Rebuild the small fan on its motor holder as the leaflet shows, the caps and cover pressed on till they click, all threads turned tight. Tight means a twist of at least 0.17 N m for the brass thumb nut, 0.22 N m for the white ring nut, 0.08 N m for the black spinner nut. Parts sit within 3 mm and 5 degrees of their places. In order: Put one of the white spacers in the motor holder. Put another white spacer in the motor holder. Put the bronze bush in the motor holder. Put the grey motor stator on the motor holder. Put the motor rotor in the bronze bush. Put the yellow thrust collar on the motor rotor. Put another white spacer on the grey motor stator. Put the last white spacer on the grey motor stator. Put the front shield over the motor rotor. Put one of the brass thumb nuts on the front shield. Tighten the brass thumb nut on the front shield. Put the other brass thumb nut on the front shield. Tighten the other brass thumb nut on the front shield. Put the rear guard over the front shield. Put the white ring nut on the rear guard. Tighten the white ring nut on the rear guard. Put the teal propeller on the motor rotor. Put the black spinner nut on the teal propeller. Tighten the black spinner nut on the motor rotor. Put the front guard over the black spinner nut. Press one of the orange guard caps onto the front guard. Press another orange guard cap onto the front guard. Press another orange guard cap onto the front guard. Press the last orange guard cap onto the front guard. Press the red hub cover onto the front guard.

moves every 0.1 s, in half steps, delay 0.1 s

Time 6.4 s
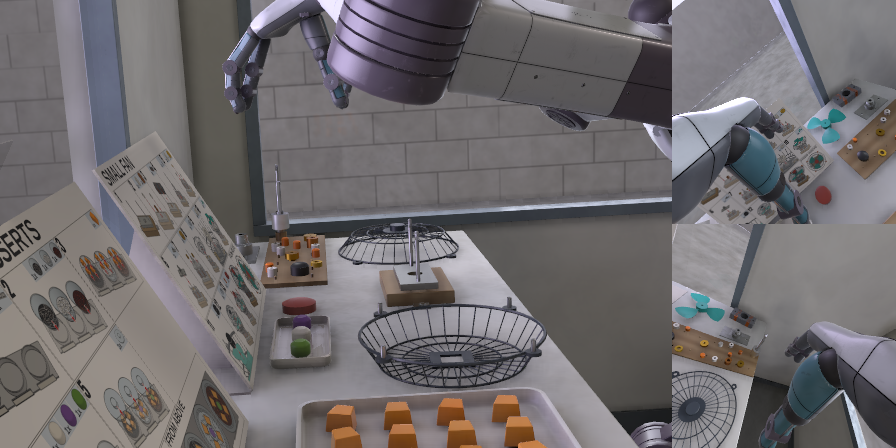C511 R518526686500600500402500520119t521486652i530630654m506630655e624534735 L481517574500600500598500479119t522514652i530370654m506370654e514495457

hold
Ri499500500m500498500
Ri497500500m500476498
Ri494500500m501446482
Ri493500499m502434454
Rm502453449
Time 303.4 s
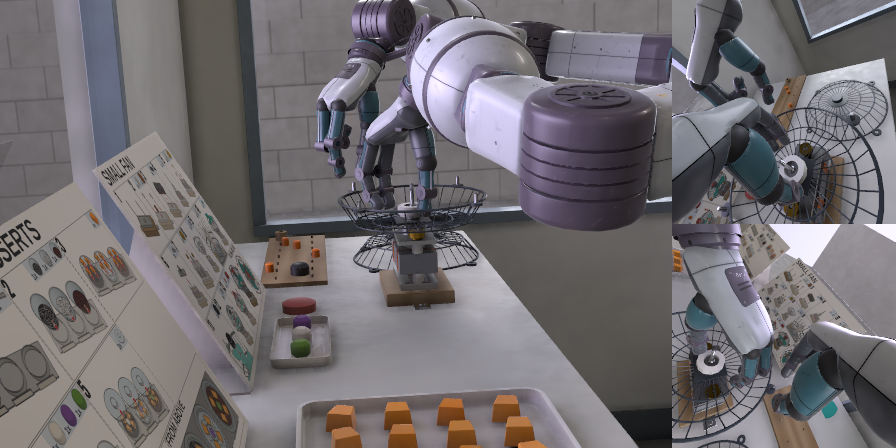C511 R503545603499600500431499427017t521532653i523584655m509555593e597509708 L519559584500600500565500424061t523486654i533404655m509404654e554526454

R500502502 L518502460t499496500
L546498484t500499500
L561500514t500501500
L562502540
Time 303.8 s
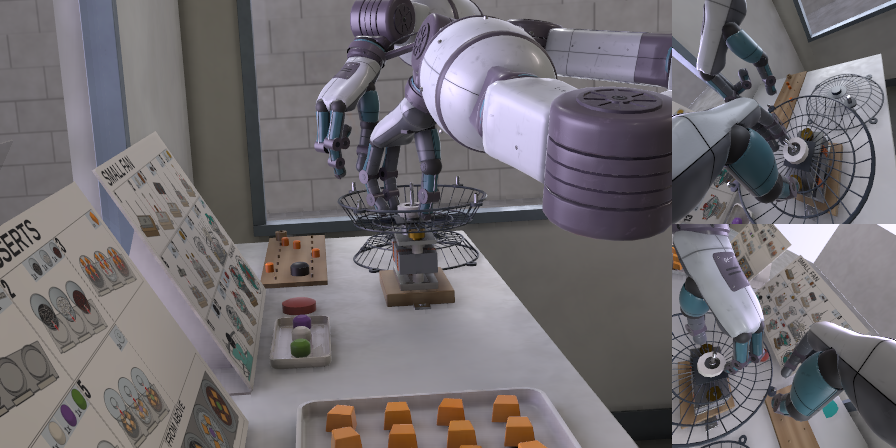C511 R503545603500600500431500427017t521532653i523584655m509555593e595508706 L525559578500600501565500424058t521480653i533398655m509404654e558527446

L546502557i501507499e475492545
L522502559i501505499
L483498542i500501499m501505499
L454500518i500499500m500501500
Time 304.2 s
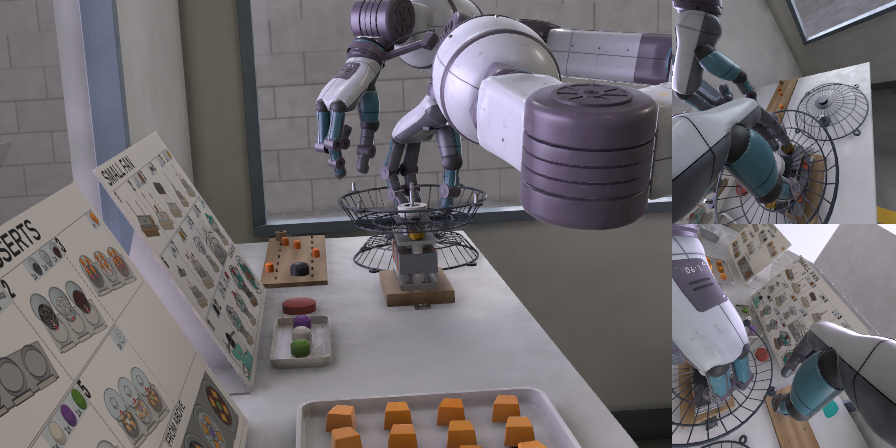C511 R503545603500600500431500427017t521532653i523584655m509555593e595508706 L529559589500600500565500424055t521480653i534405654m509404654e553526455

L436500485
L438502460
L454500443e522500452
L480502441t496492500e526498449
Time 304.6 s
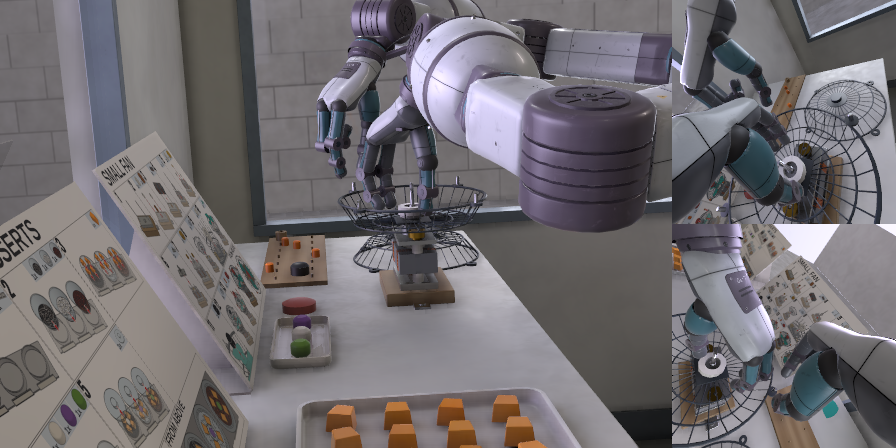C511 R503545603500600500431500427017t521532653i523584655m509555593e595508706 L518559583501600500565499424059t522483653i534404654m509404654e555527452

L517500458e523498455
L548500482t500499500
L562500516
L562502542
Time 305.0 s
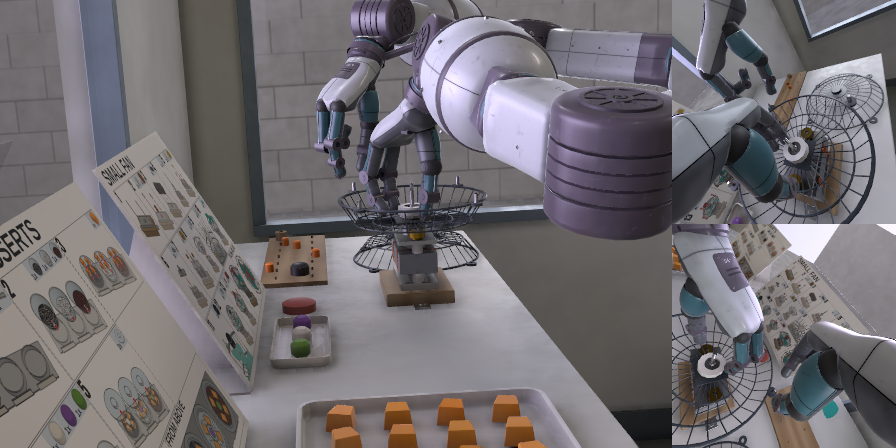C511 R503545603500600500431500427017t521532653i523584655m509555593e595508706 L523559578500600500565500424058t521480653i534400655m509404654e558526446

L545502559i500507500
L520500559i500505500
L483500542i500501500m501504499e481492540
L454500518
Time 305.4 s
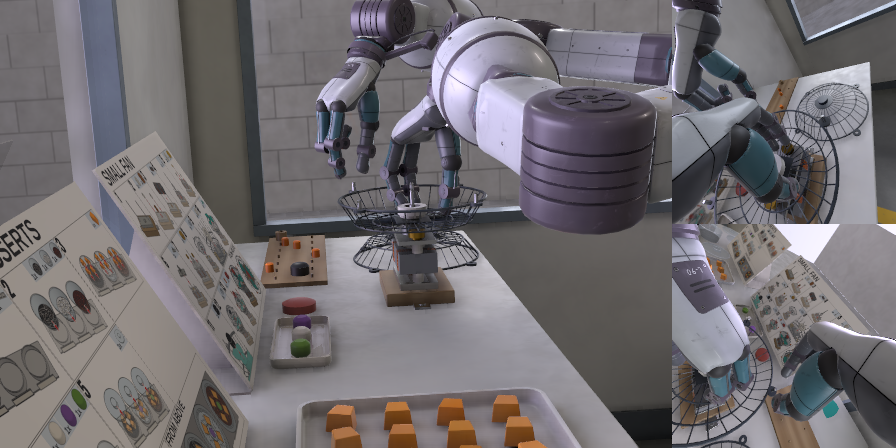C511 R503545603500600500431500427017t521532653i523584655m509555593e595508706 L529559589500600500565500424055t521480653i534405655m509404654e553526456

L438500484i500499500
L438500458m500499500
L453500441
L478502441t495492499
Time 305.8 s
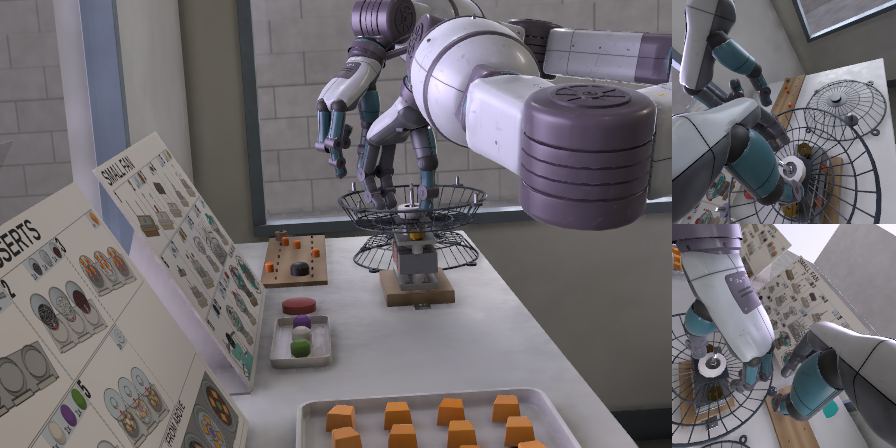C511 R503545603500600500431500427017t521532653i523584655m509555593e595508706 L519559584501600500565499424061t523486653i534404655m509404654e554526454

L519502458t499496500e521498460
L548500482t500499500e514494473
L564500515
L562500542t501501500
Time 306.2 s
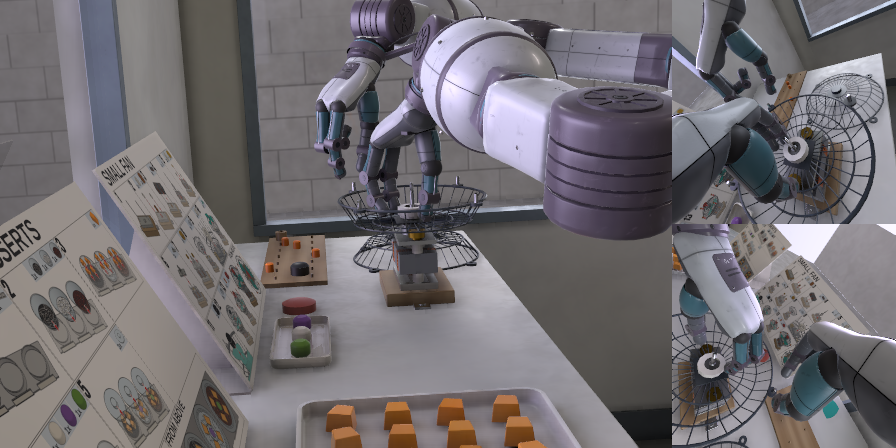C511 R503545603500600500431500427017t521532653i523584655m509555593e595508706 L523559578500600500565500424058t521480653i533400655m509403654e558526446

L544502557i500507500
L520500557m500504500
L483500542i500501500m500505500
L454500518m500502500e490494522
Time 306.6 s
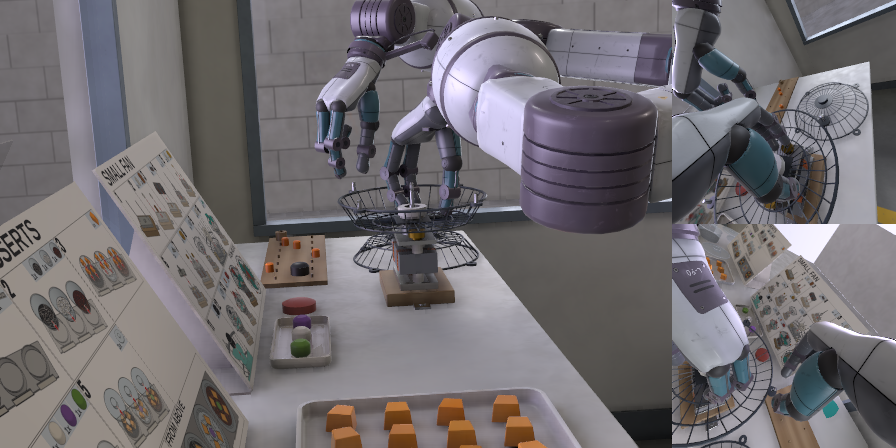C511 R503545603500600500431500427017t521532653i523584655m509555593e595508706 L530559588500600500565500424056t521480653i534404655m509403654e554527453

L436502485
L438500460m500499500
L456500443t496496500
L480500441t495491500
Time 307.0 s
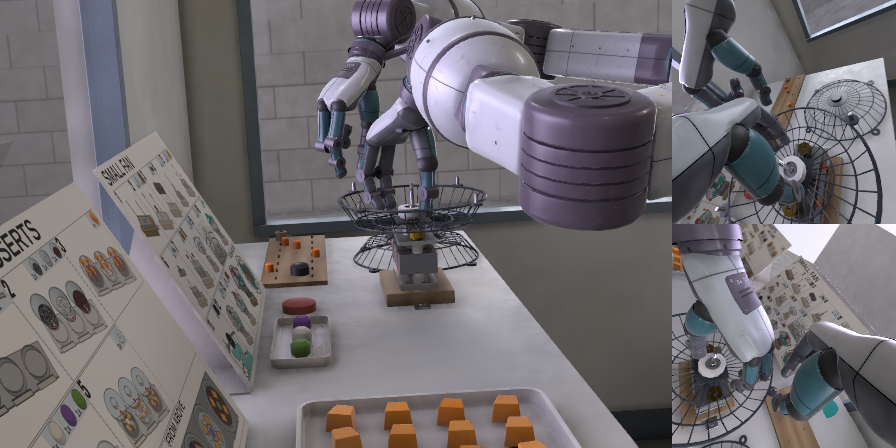C511 R503545603500600500431500427017t521532653i523584655m509555593e595508706 L518559583501600500565500424059t522484653i534404655m509404655e555527452

L517502458t498495500
L546500484t500499500e514496473
L564500515
L562500540
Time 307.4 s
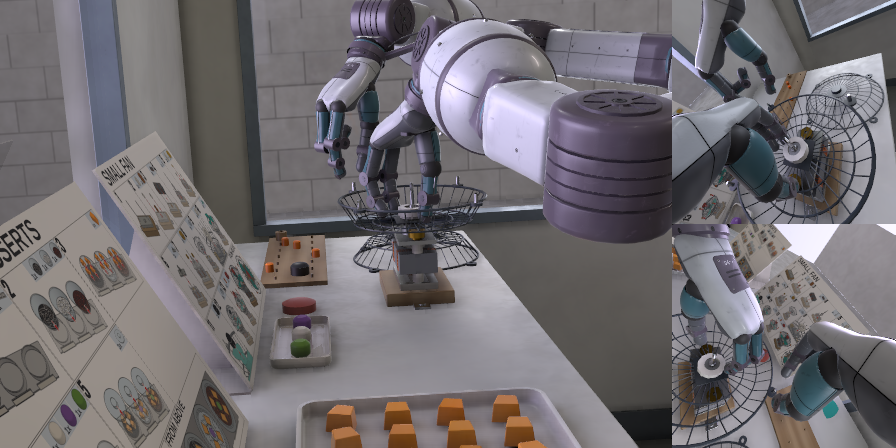C511 R503545603500600500431500427017t521532653i523584655m509555593e595508706 L525560578500600501565500424058t521480653i533398655m509404655e558527446

L546502557
L520500559i500505500
L483500542i500501500m500505499
L454500518m500502500e490494522
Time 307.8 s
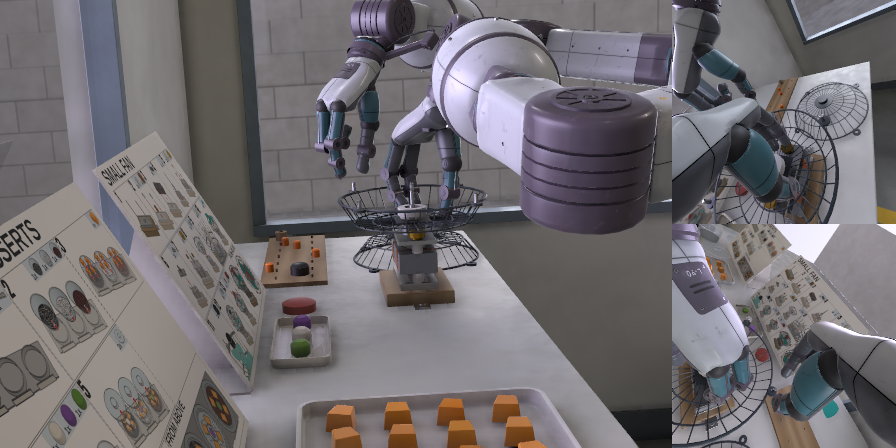C511 R503545603500600500431500427017t521532653i523584655m509555593e595508706 L530560588500600500565500424056t521480653i534405655m509403655e554527453

L438502484i500499500e504496489
R500500498 L438500460m500499500
L454500443
L480500441t495492499
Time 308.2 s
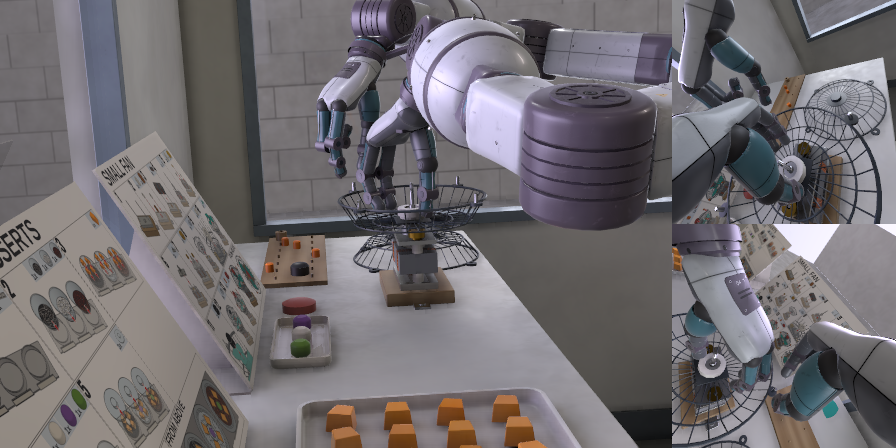C511 R503545603500600500431500427017t521532653i523584655m509555593e595508706 L518560583501600500565500424059t522483654i534404655m509404654e555527452

L517502458
L546500482t500499500
L564500515e498494502
L562500540t501501500
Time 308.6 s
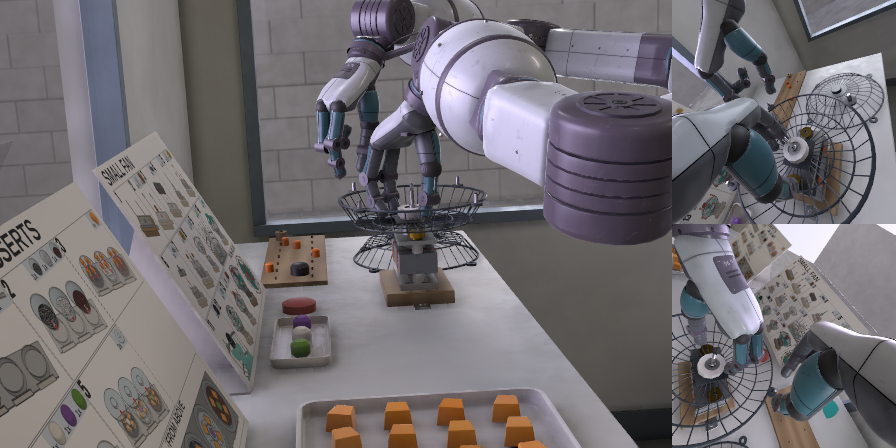C511 R503545603500600500431500427017t521532653i523584655m509555593e595508706 L525560578500600501565500424059t521480653i533398655m509403654e558527446

L547502559i500507499
L520502559
L483500542i500501500m501505499
L454500518m500502500
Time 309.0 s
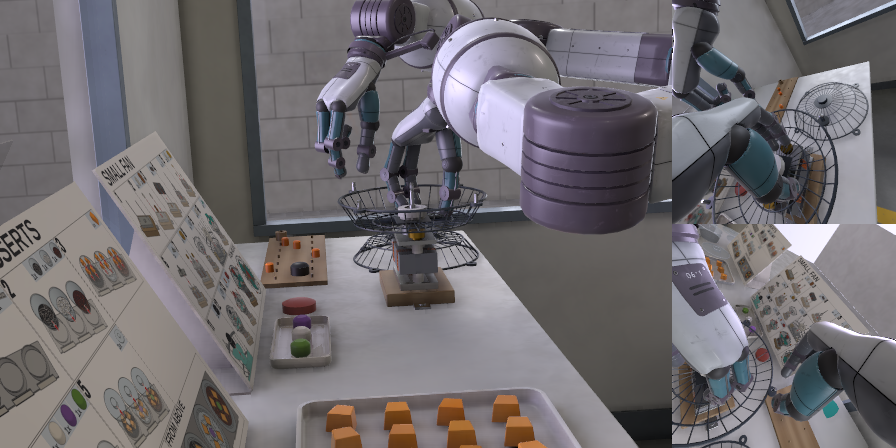C511 R503545603500600500431500427017t521532653i523584655m509555593e595508706 L530560588500600500565500424056t521480653i534405654m509403654e554527453

L438500484e504496489
L438500460m500499500
L453498441
L480502441t496492500
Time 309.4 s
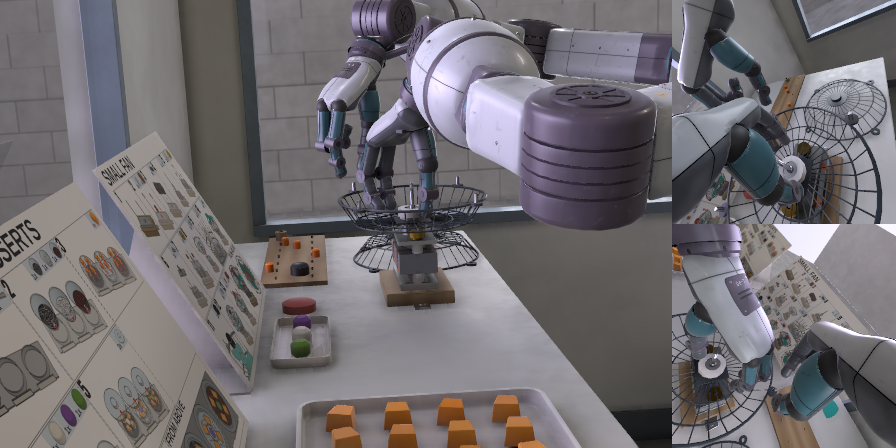C511 R503545603500600500431500427017t521532653i523584655m509555593e595508706 L518560583501600500565500424059t522483653i534404655m509404654e555527451

L517502458
L546500484t500499500
L564500515e498494502
L559500538
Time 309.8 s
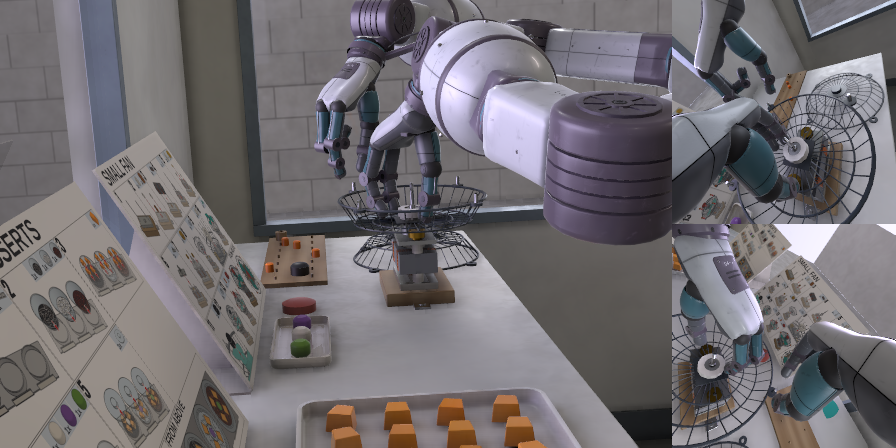C511 R503545603500600500431500427017t521532653i523584655m509555593e595508706 L525560579500600501565500424059t521480653i533398655m509403654e558527446

L527502540
L489502528i500505500m500504500
L471500509i500501500m500505500
L477500496m500501500
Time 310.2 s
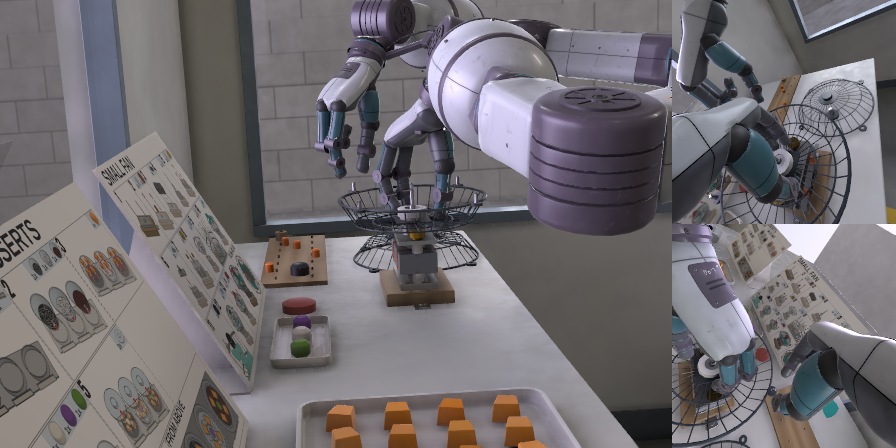C511 R503545603500600500431500427017t521532653i523584655m509555593e595508706 L526560585500600500565500424055t521480653i534405655m509404655e555527452

L488500492i500499500
hold
hold
hold
hold
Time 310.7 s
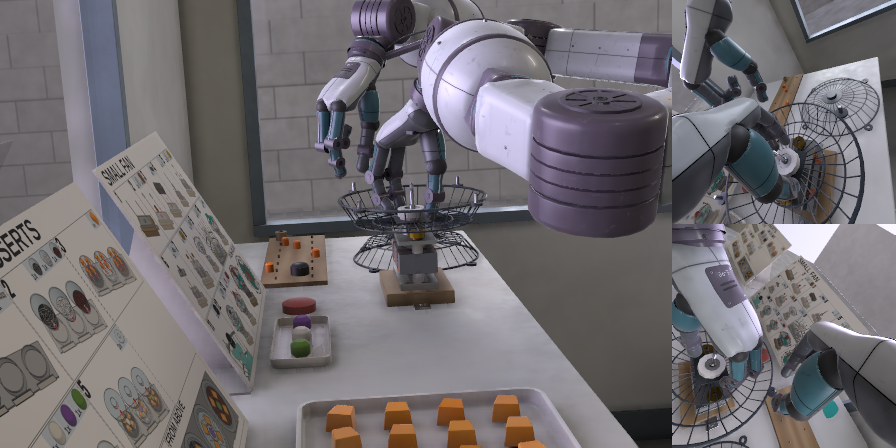C511 R503545603500600500431500427017t521532653i523584655m509555593e595508706 L524560583500600500565500424056t521480653i534404655m509404654e556527451

R500516500
R502528500
R502534500
R500528500
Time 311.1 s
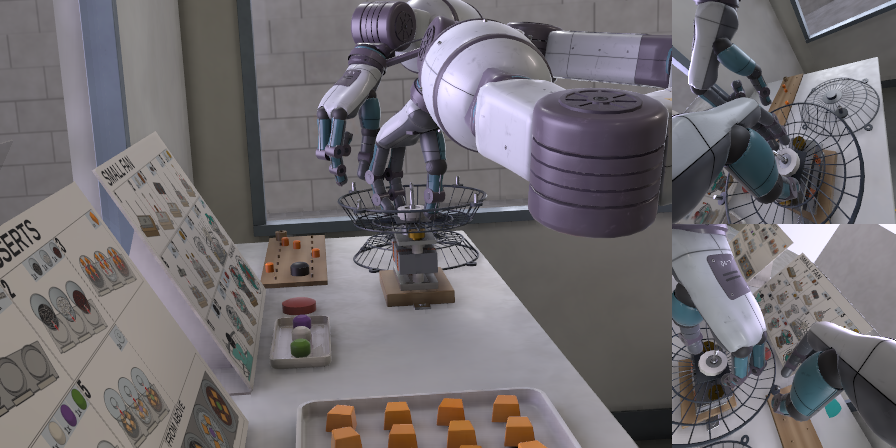C511 R503549603500600500431500427017t521532653i523584655m509555593e595509706 L524560583500600500565500424056t521480653i534404655m509404654e556527451

R498528500
R500526500
R500516500
hold
